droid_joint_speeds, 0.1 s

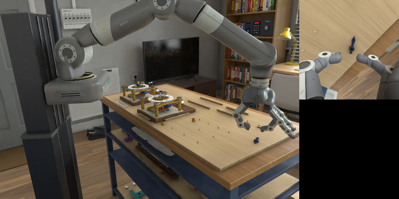R joints 6 61 -8 65 -9 65 -6, 746 -119 63, -1 0 -100, 90 -44 -1, 33, tips 0 -29 158, 30 125 157, 0 27 160, -30 122 159. Torso joints 835. Base. Camera 357 -942 461, -1 95 -30, 100 -1 -5

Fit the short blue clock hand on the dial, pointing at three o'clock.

[0.00, 0.13, -0.04, -0.12, 0.04, -0.02, 0.12, 0.78, 0.000, 0.000, 0.000, 0.000, 0.000, 0.000, 0.000, 0.000, 0.000, 0.000, 0.000, 0.000, 0.000, 0.000, 0.000, 0.00]
